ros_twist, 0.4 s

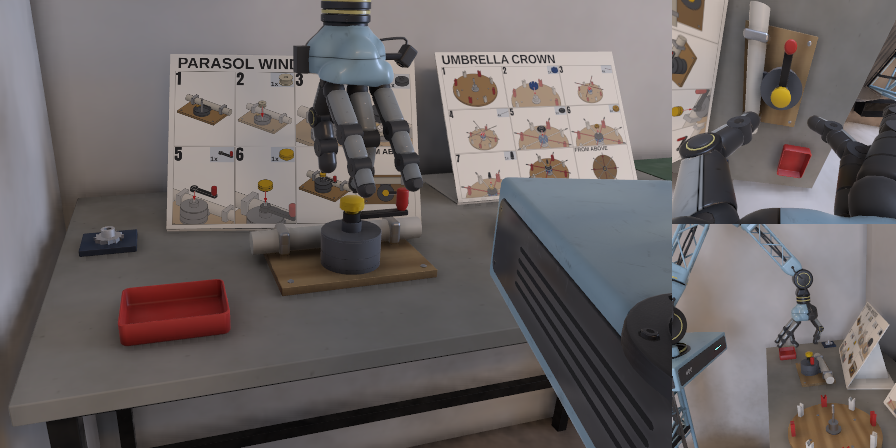R 503 343 936, 0 0 -100, -91 -42 0, 65, tips 0 -45 176, 30 125 157, 0 43 178, -30 125 157. Camera -230 354 1139, 93 -1 -36, 0 -100 2

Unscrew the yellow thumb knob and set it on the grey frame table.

twist: {linear: {x: 0.004, y: -0.004, z: -0.005}, angular: {x: 0.00, y: 0.00, z: 0.00}}
gripper: {position: 0.059}
thumb: {thumb_x: 0.000, thumb_y: 0.009, thumb_z: 0.001}
index: {index_x: 0.000, index_y: 0.000, index_z: 0.000}
middle: {middle_x: 0.000, middle_y: -0.011, middle_z: 0.000}
ring: {ring_x: 0.000, ring_y: 0.000, ring_z: 0.000}
